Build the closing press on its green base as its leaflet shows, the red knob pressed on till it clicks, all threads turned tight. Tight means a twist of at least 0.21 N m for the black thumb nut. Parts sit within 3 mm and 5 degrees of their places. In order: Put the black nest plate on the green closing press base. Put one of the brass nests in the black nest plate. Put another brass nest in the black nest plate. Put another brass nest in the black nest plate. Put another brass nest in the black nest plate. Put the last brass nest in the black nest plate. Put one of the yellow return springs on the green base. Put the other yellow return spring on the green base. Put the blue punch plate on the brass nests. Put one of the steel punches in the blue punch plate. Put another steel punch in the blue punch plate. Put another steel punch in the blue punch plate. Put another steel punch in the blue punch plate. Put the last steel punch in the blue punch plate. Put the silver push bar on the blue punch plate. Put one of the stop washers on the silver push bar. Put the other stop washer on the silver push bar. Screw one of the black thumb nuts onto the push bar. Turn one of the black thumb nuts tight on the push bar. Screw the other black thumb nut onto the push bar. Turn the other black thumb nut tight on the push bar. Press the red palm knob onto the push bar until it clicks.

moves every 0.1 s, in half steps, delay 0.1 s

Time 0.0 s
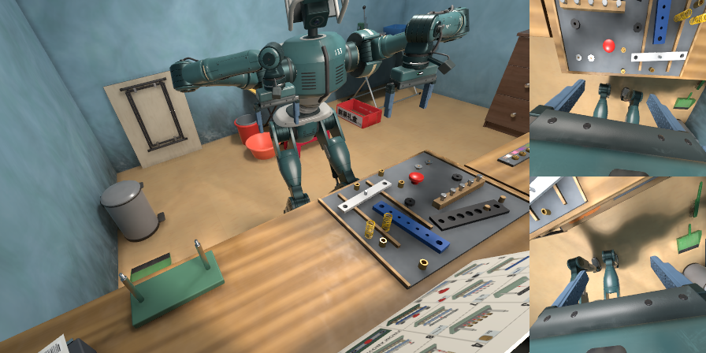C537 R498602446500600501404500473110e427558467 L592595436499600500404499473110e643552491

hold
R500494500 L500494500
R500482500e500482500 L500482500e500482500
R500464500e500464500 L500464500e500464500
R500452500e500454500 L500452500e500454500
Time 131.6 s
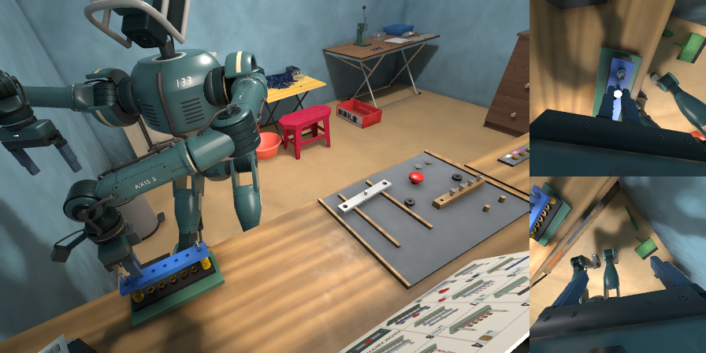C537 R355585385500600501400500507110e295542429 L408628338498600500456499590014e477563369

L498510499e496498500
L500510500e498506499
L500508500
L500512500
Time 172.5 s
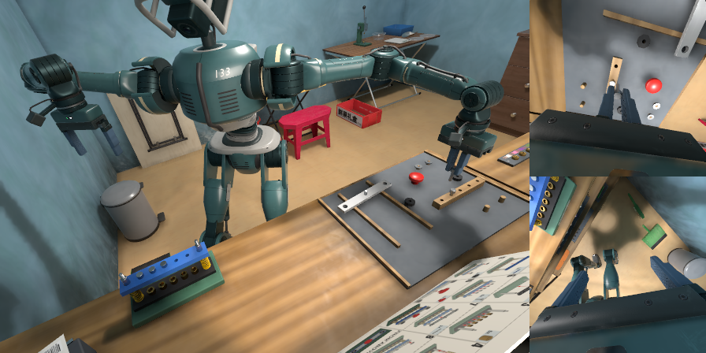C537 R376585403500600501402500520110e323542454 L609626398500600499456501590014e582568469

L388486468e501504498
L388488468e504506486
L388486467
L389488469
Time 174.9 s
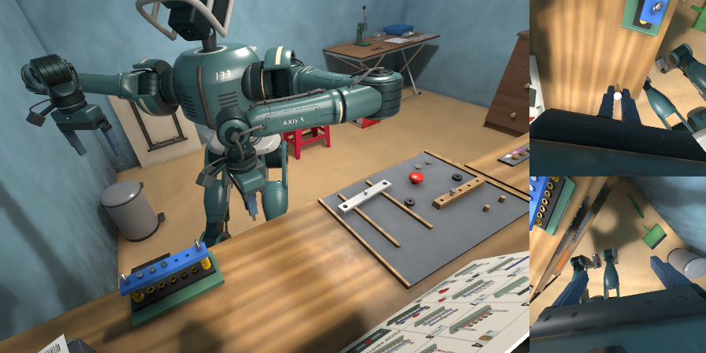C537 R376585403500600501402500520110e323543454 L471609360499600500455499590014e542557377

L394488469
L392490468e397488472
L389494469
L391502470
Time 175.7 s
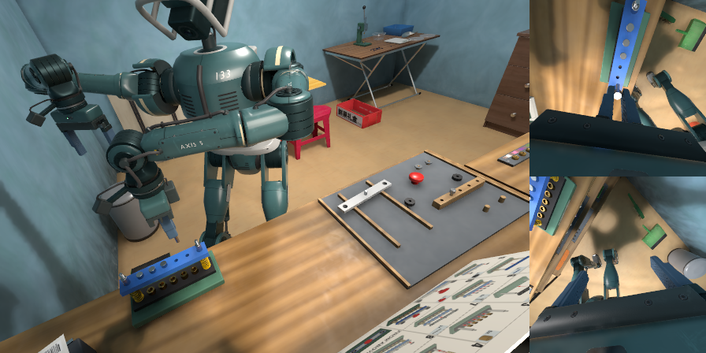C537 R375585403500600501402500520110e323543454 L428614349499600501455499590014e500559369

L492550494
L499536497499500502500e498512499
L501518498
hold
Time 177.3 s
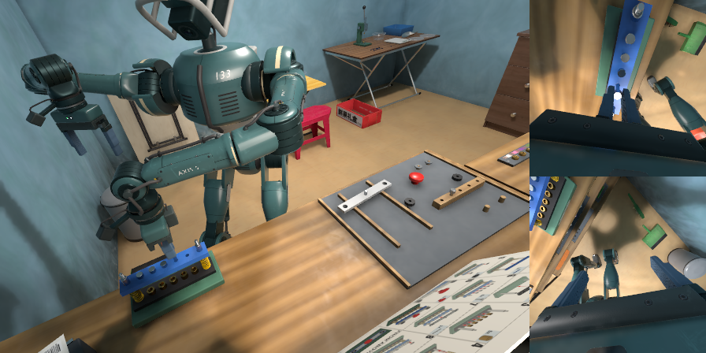C537 R376585403500600501402500520110e323543454 L426625348498600500455499589014e499564369

L500510500
L500510500
L500510500
L500510500
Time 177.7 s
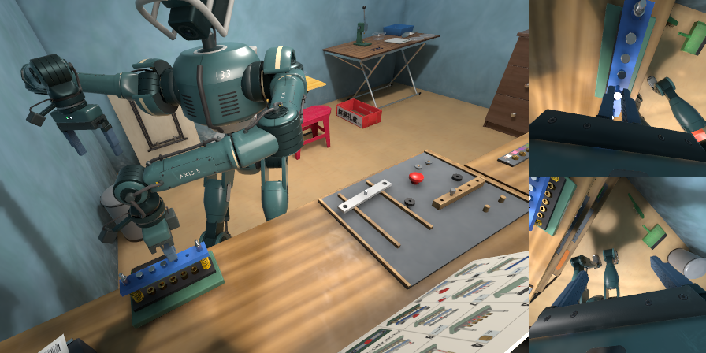C537 R376585403500600501402500520110e323543454 L426628348498600500455499589014e499566369

L500510500
L500510500
L500510500
L500510500
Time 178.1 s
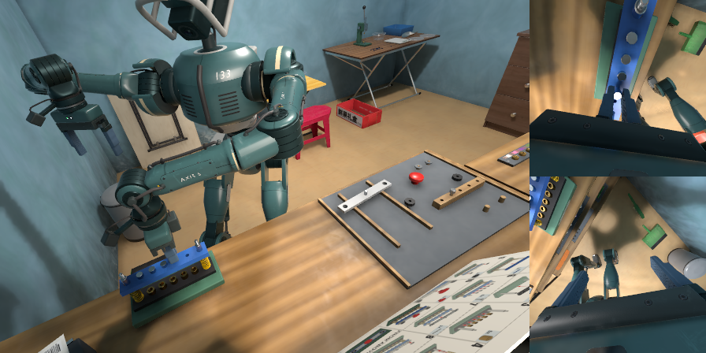C537 R376585403500600501402500520110e323543454 L426630348498600500455499589014e499567369

L500510500
L500510500
L500512500
L500510500498500499510
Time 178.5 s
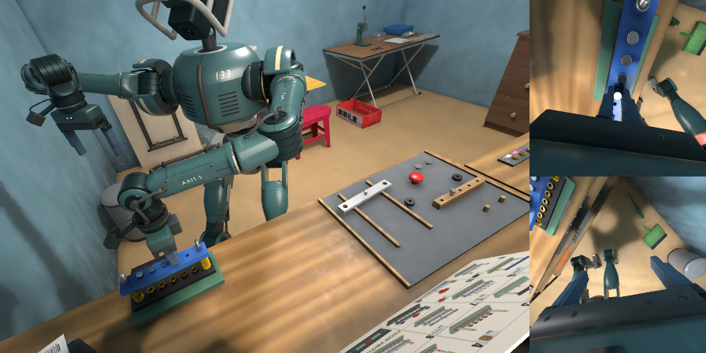C537 R376585403500600501402500520110e323543454 L426632348498600500455499589014e499568370

hold
hold
hold
hold
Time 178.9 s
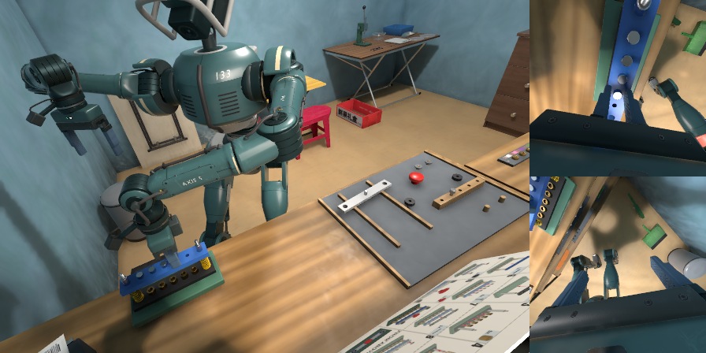C537 R376585403500600501402500520110e323543454 L426633348499600500455500589023e499568370

hold
L500480500
L504458502
L525440502
L552436506502500501503e554458496
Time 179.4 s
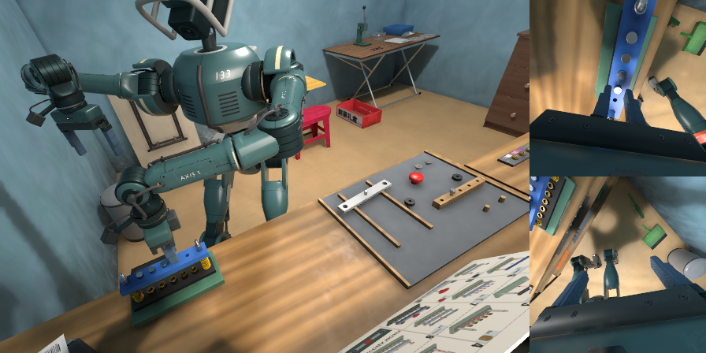C537 R375585403500600501402500520110e323543454 L430623348499600499455500589024e502565369

L579450507e579464498
L599470511501502498500
L609490513
L612502512
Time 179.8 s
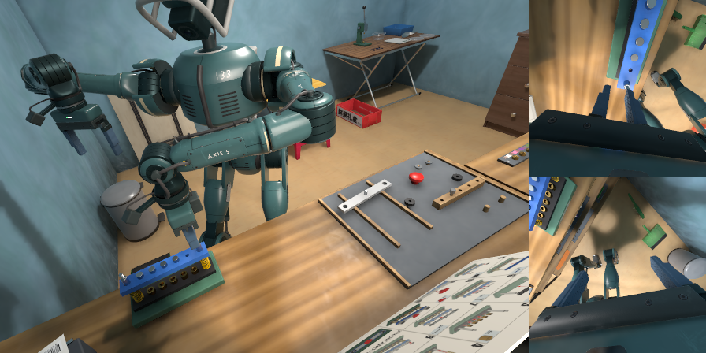C537 R376585403500600501402500520110e323543454 L451618350499600499456500590027e521560370

L610508511
L610512511
L609514513502502501500e600506541
L609514513e593504547
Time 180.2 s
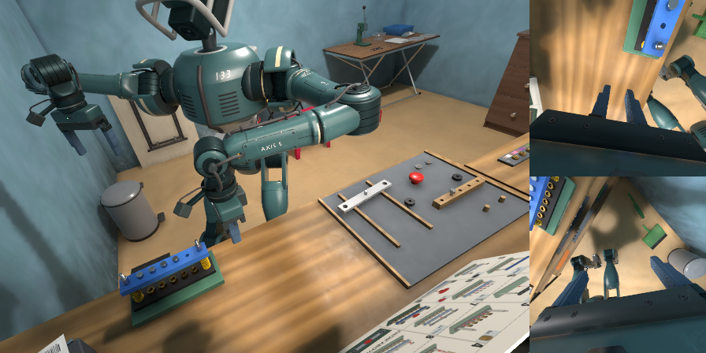C537 R376585403500600501402500520110e323543454 L471620352498600499457500590027e544561378

L610514511e587502556
L610516511501500498500
L609512513
L610508511
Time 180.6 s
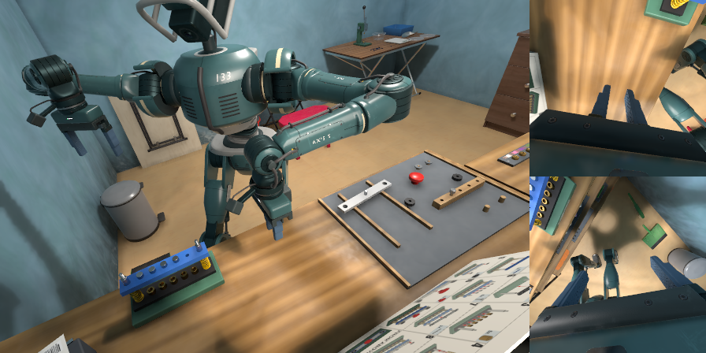C537 R375585403500600501402500520110e323544454 L495623355499600499457500590027e562563391

L612514512501502498500
L609514513e561502577
L608514512
L610514511
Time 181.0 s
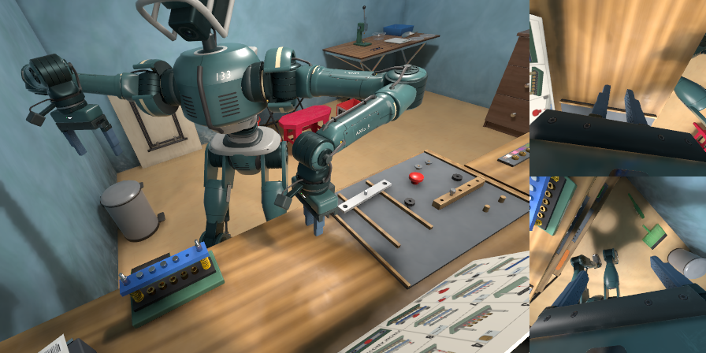C537 R376585403500600501402500520110e323543454 L518625357499600499458500591027e575564407

L610514511
L608512510
L610512511500502500500
L609512513
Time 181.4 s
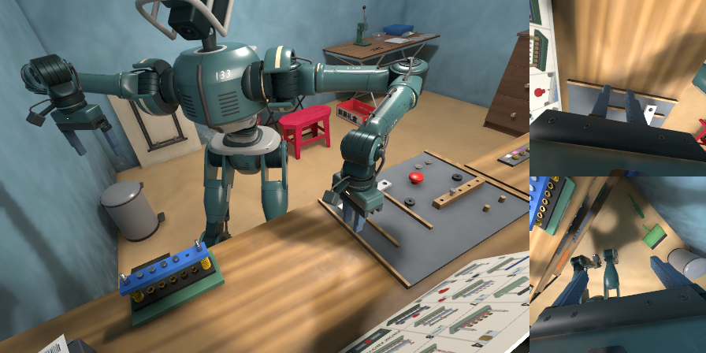C537 R376585403500600501402500520110e323543454 L545629360499600499459500591027e582565424

L609512513
L610514511
L610514511
L608512512
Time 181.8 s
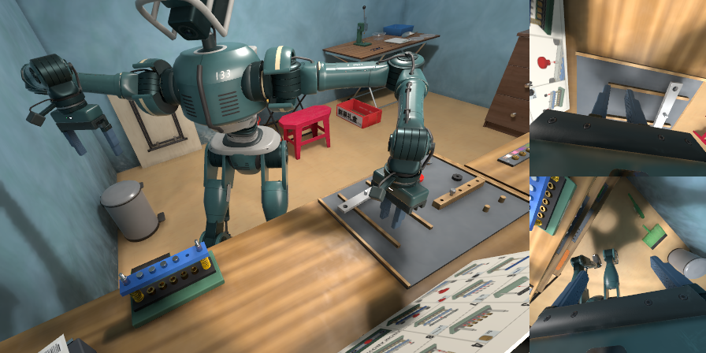C537 R376585403500600501402500520110e323543454 L565631362499600499459500591027e585565435

L608512510e502504527
Re498504499 L608512510501502498500e502508520
L608512512
L610512511
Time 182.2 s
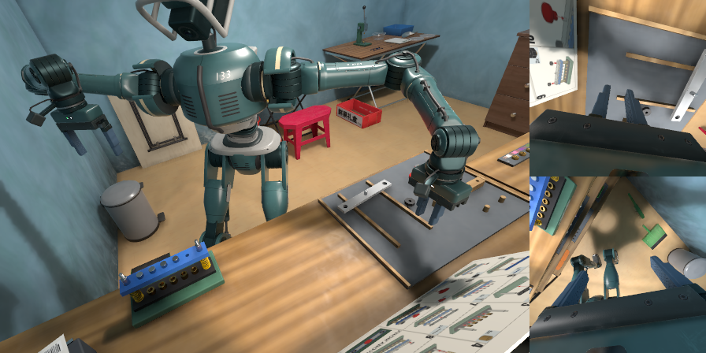C537 R376585403500600501402500520110e323543454 L588633365499600499460500591027e585566439

L611514514
L608512510
L601512512
L591510510498502499500
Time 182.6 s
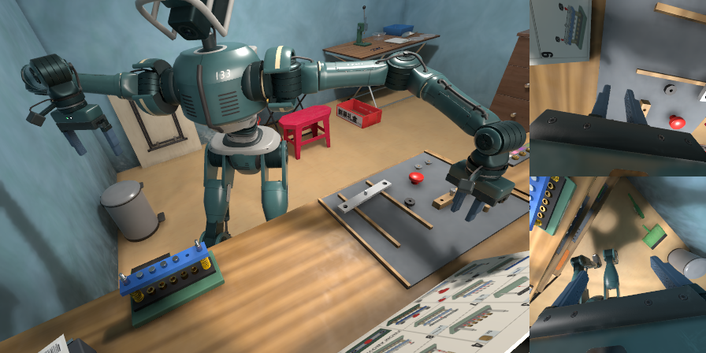C537 R376585403500600501402500520110e323543454 L614637368499600499460500591027e585565436

L578508506
L565508505
L546506504
L532502502
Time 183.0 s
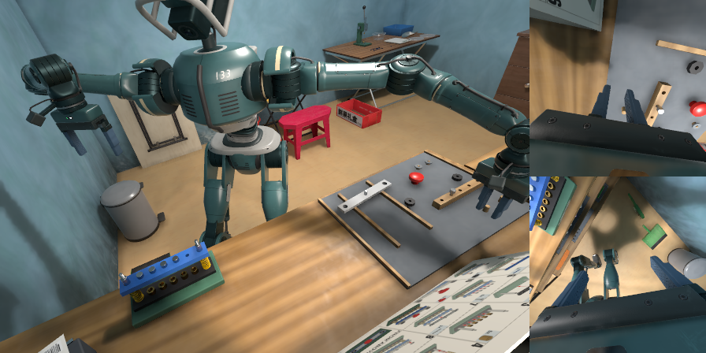C537 R376585403500600501402500520110e323543454 L625638369499600499460501592027e584566429

L519500501
hold
hold
hold
B500498502
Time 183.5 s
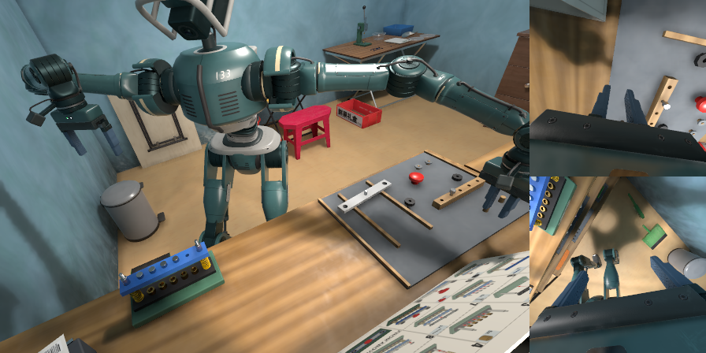C537 R376585403500600501402500520110e323543454 L628638369499600499460501592027e583566428

B498491509
B495483517
B493476525
B493471529
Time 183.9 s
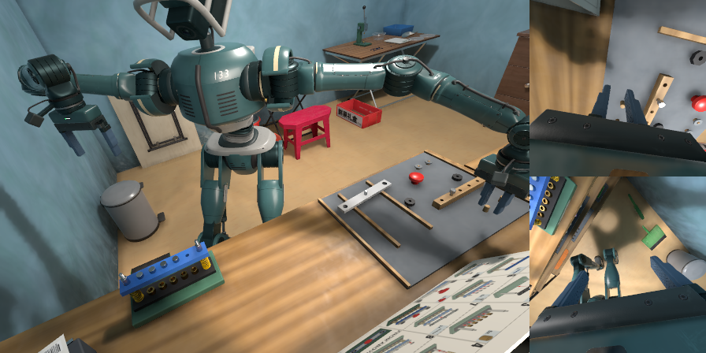C537 R374585402500600501401500517110e318543451 L627638377499600499457501590027e579566436

B493470530
B493473527
B494479522
B497487514
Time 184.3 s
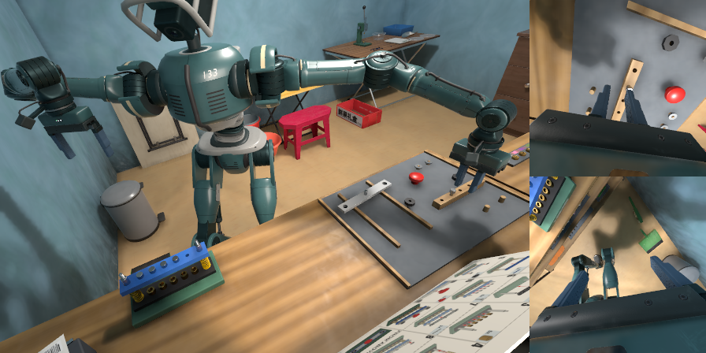C537 R368585401500600501400500509110e309543445 L623638397500600499450501586027e571566451

hold
hold
hold
hold
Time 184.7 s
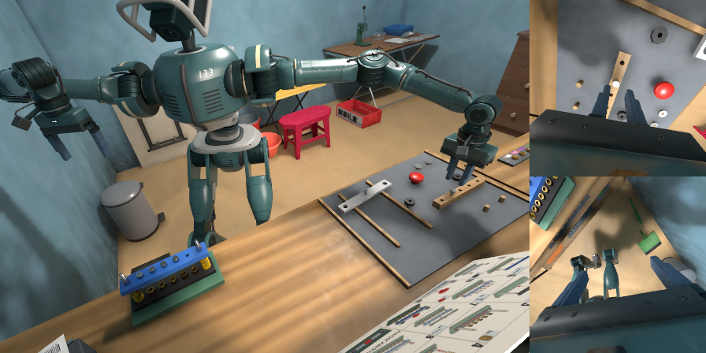C537 R368585400500600501400500507110e308543444 L622638400499600499448501586027e570566453

L500500500501500498500
hold
hold
hold
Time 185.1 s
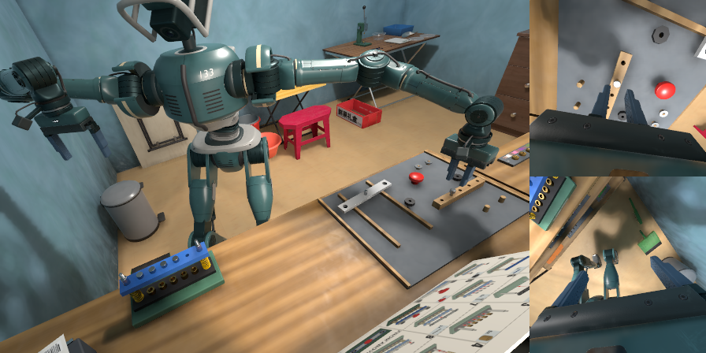C537 R368585400500600501400500507110e308543444 L622638400500600499448501586027e570566453

L501504498
L502508496
L502510496
L501510498
hold
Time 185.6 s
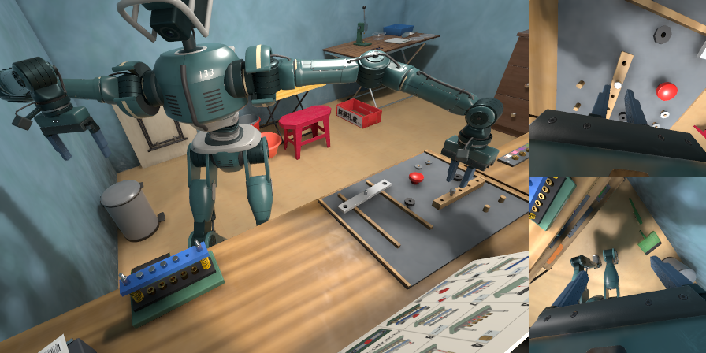C537 R367585400500600501400500507110e308543444 L622640400500600499448501586027e570566451

hold
hold
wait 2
L500516500
L498532499499502502500
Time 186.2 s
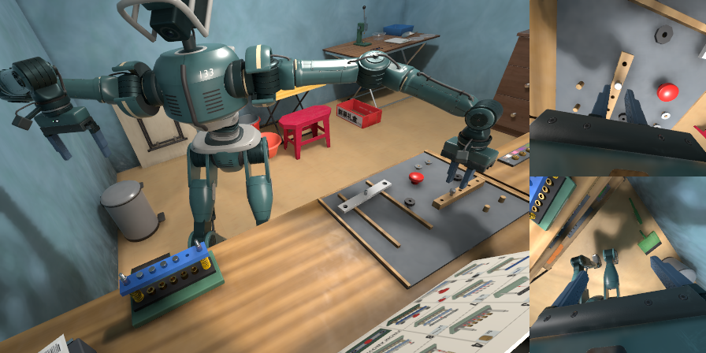C537 R367585400500600501400500507110e308543444 L622641400500600499448501586027e570567451

L500534500
L500526500
L500516500
L500506500
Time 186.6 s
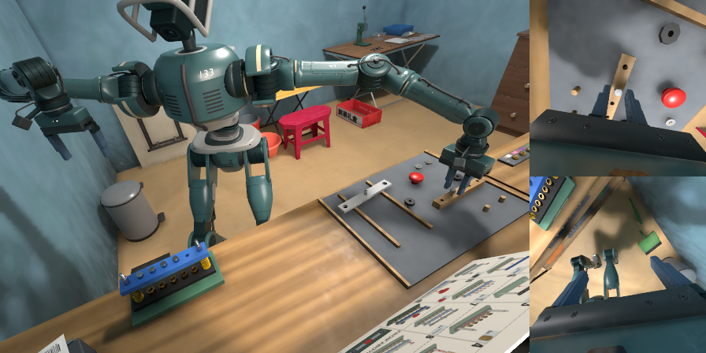C537 R367585400500600501400500507110e308543444 L622648400499600499449501586027e569568448

hold
L500500500500500500481
hold
L500500500
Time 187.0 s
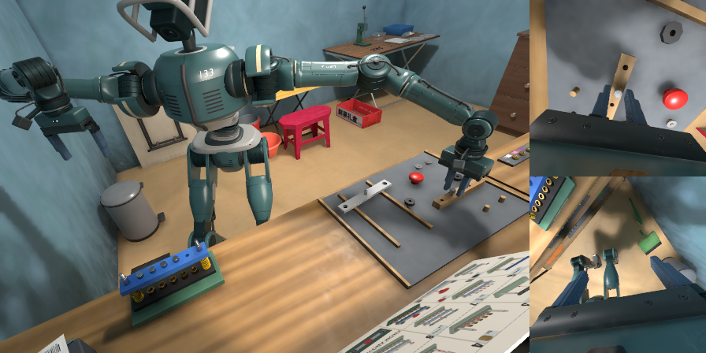C537 R367585400500600501400500507110e308543444 L622648400499600499449501586017e569568447

hold
hold
hold
L500488500
L500478500
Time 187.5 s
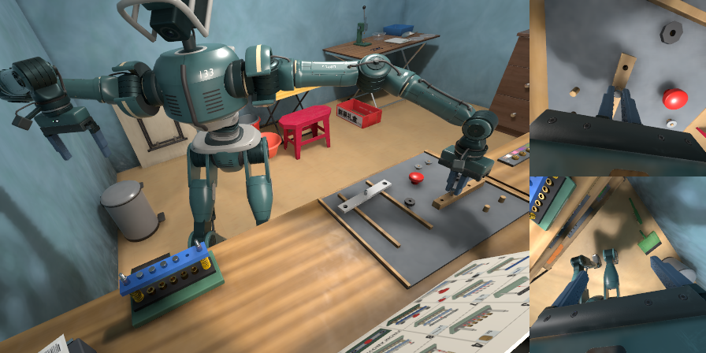C537 R368585400500600501400500507110e308543444 L622647400499600499449501586014e569568448

L500474500
L498474499
L488472497
L476474494
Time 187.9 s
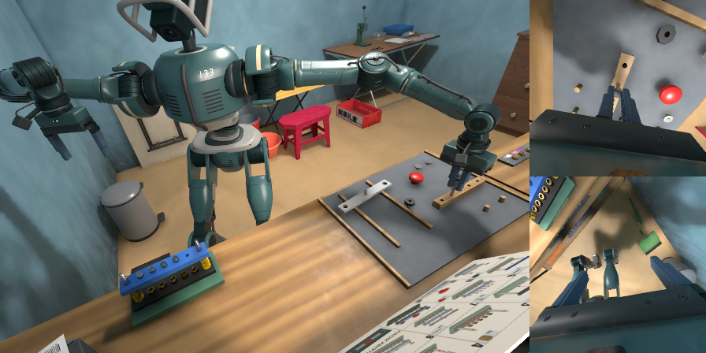C537 R368585400500600501400500507110e308543444 L621641399499600499449501586014e570566451

L453474489
L426476480
L408478477
L399480473
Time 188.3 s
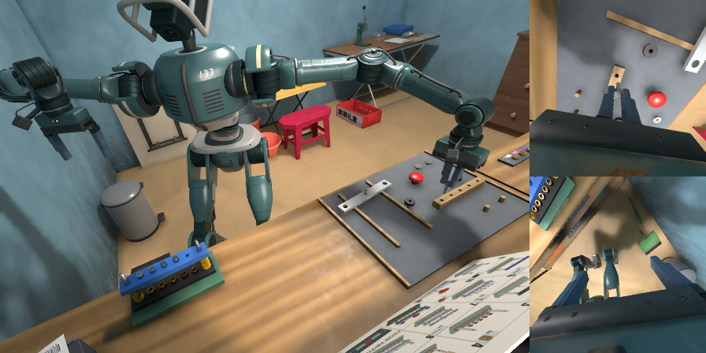C537 R367585400500600501400500507110e308543444 L610636396500600499449501586014e571565460

L392480473501502503500
L394482473
L392482473
L394482473e500504496
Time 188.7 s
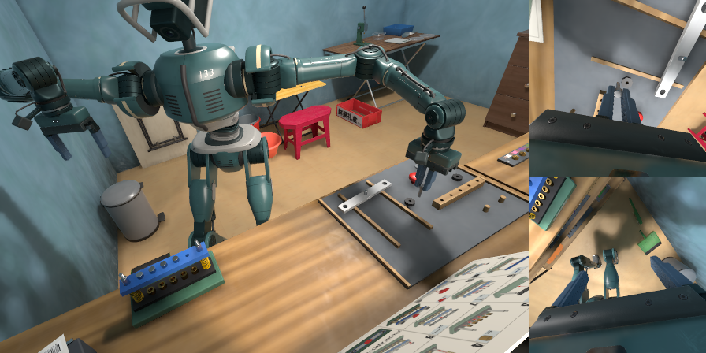C537 R367585400500600501400500507110e308543444 L588632391500600499450501587014e571564464

L392482473e501506487
L395482471499502502500
L395482471
L397482472
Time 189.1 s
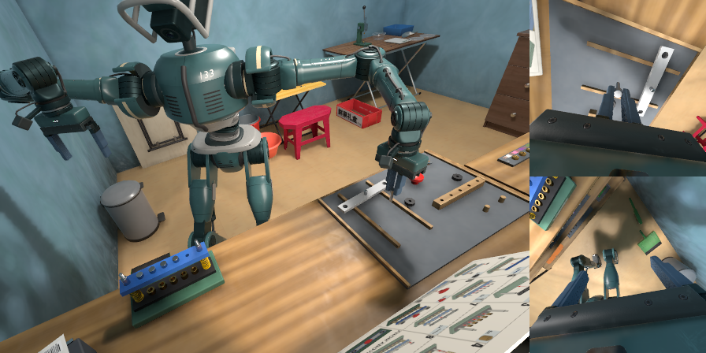C537 R367585400500600501400500507110e308544444 L562627384499600498451501587014e571565460

L396482474
L394482473500502500500
L397482472e491498438
L395482471e489494433
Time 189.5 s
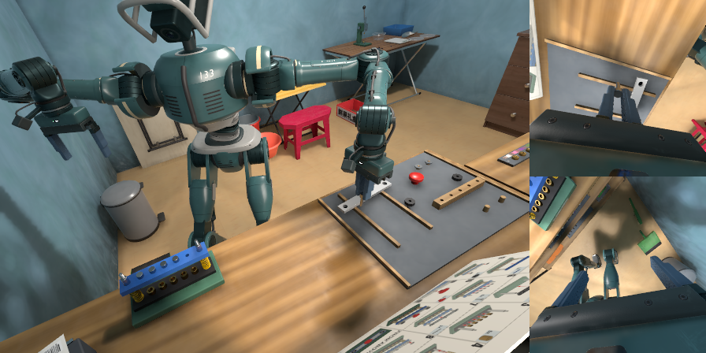C537 R367585400500600501400500507110e308543444 L543624379500600499451501587014e570565449

Re498496504 L395480471e482490428
L396482474502502501500
L397480472
L394482473
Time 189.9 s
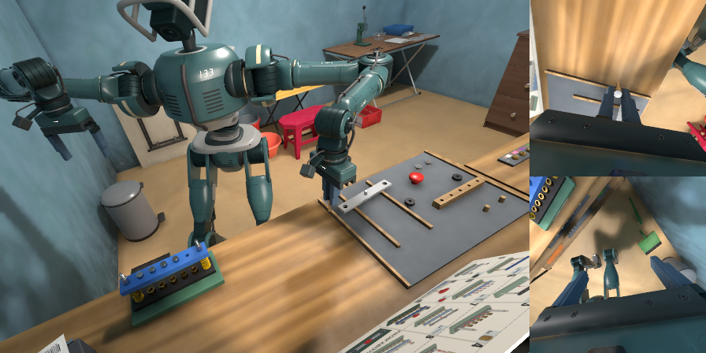C537 R367585400500600501400500507110e308543444 L517619373500600500452500588014e565563432

L394482473
L397482472499502502500
L395480471e444486420
L394480473e435482421
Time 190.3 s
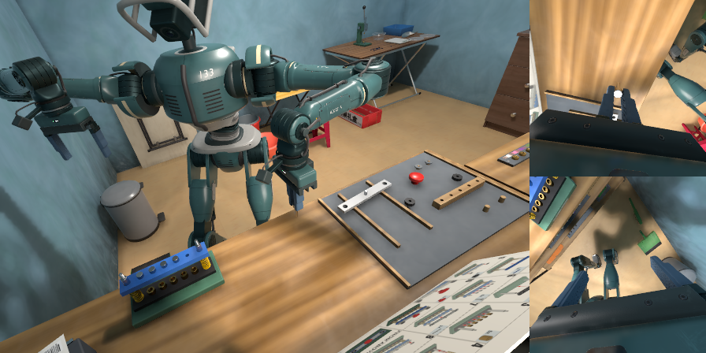C537 R368585400500600501400500507110e308543444 L498616368499600500453500588014e554562414

L397480472e429486425
L395482471e423488429
L394482473500502500500e420486436
L396482474
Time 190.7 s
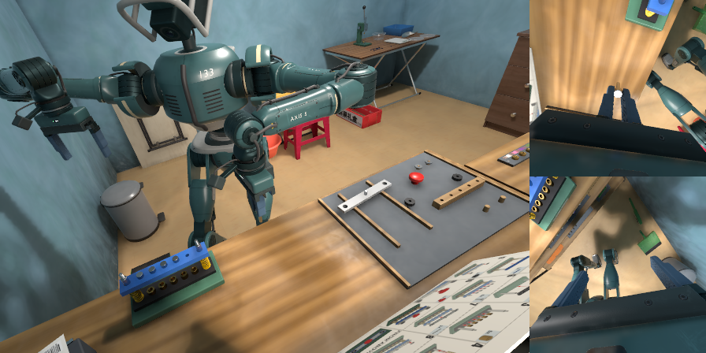C537 R367585400500600501400500507110e308543444 L475612362499600500453499588014e538558399

L394480473
L397482472497502501500
L397490472
L397500472
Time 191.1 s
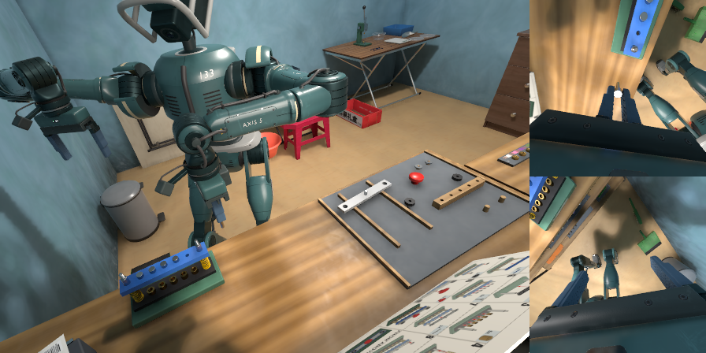C537 R367585400500600501400500507110e309543444 L453608356499600500454500589014e518557388

L408520477e410504476
L427540483
L453554487499502502500
L477556493
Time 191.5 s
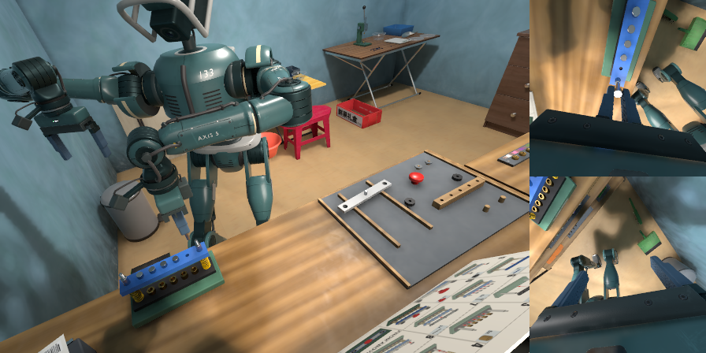C537 R367585400500600501400500507110e308543444 L435613352499600500455500589014e503560385

L491546496
L496534498
L500518500
hold
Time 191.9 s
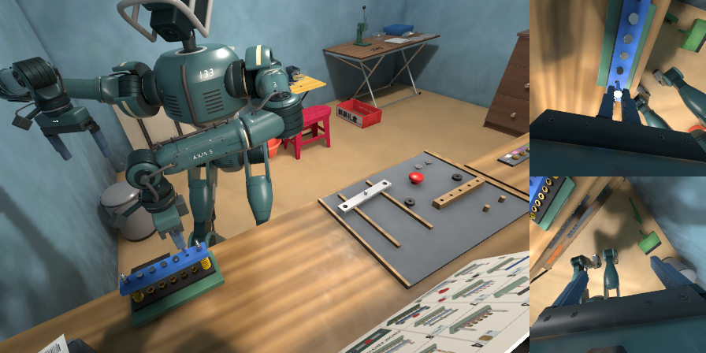C537 R367585400500600501400500507110e308543444 L433622351498600500455499589014e501564384

hold
hold
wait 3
L501502498499500497500
L501506498
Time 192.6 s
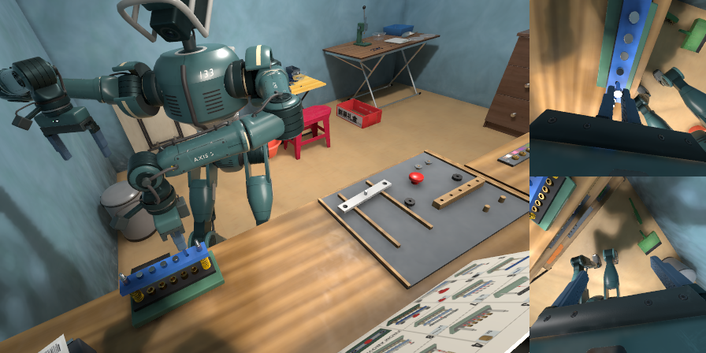C537 R367585400500600501400500507110e308543444 L433623351499600500455500589014e501564384

L501508498499500497500
L500510500
L500510500
L499510502
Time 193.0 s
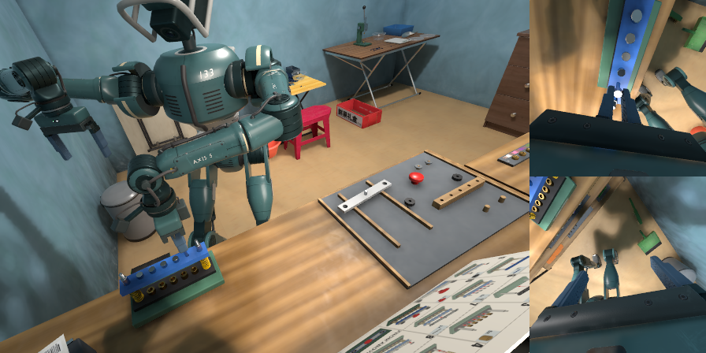C537 R367585400500600501400500507110e308543444 L433625351500600499455501589014e501565384

L500510500
L500510500
L500512500
L500512500
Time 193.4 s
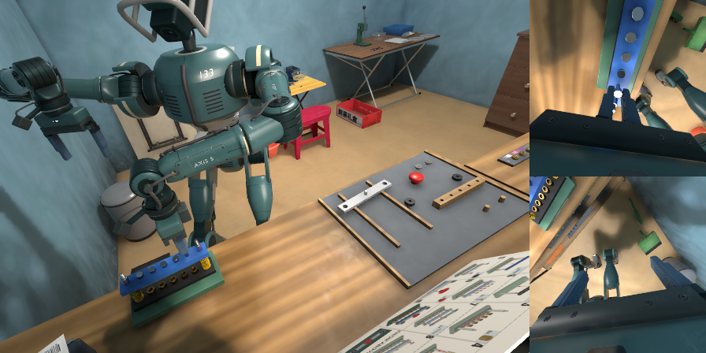C537 R367585400500600501400500507110e308543444 L433627351500600499455501589014e501566384

L500510500
L500510500
L500510500
L500510500
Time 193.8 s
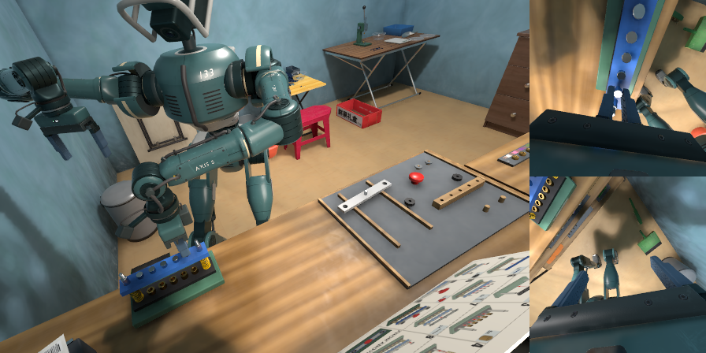C537 R367585400500600501400500507110e308543444 L433629351500600499455501589014e500567384

L500510500
L500512500
L500512500e500498500
L500510500
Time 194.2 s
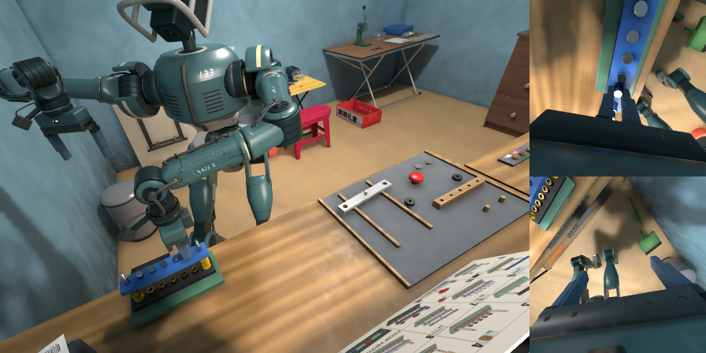C537 R367585400500600501400500507110e309543444 L433632351500600499455501589014e500568384

L498506499500500500510
L497502501500500500509
L499502502
hold
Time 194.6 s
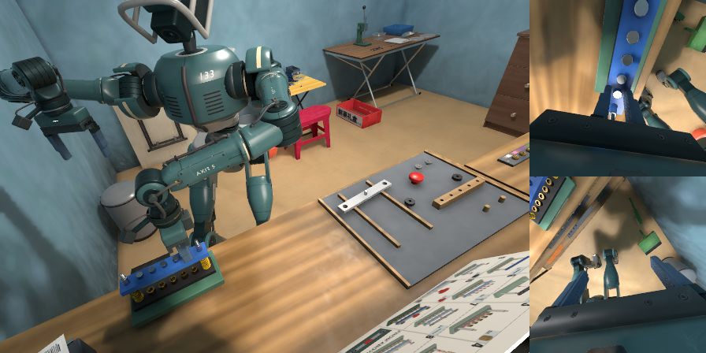C537 R367585400500600501400500507110e309544444 L433633351500600499455501589023e500568384

hold
hold
L501480498
L504456502
L515430506
